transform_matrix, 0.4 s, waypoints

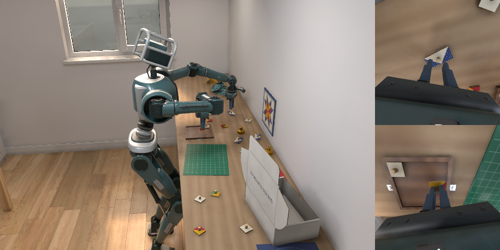R 317 94 67, -1 -1 -100, 24 -97 0, 10. L 566 426 57, 1 0 -100, -49 -87 0, 25. Base. Camera 126 -1837 1026, 4 90 -44, 100 -6 -3
right matrix: 0.972 0.236 -0.007 0.317 0.236 -0.972 -0.007 0.094 -0.008 0.005 -1.000 0.067; gripper: 0.010
left matrix: 0.871 -0.492 0.006 0.566 -0.492 -0.871 0.001 0.426 0.005 -0.004 -1.000 0.057; gripper: 0.025
base: 0.000 0.000 0.000

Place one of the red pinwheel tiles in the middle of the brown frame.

right matrix: 0.981 0.192 -0.001 0.317 0.192 -0.981 0.000 0.129 -0.001 -0.001 -1.000 0.056; gripper: 0.000
left matrix: 0.871 -0.492 0.006 0.566 -0.492 -0.871 0.000 0.425 0.005 -0.003 -1.000 0.057
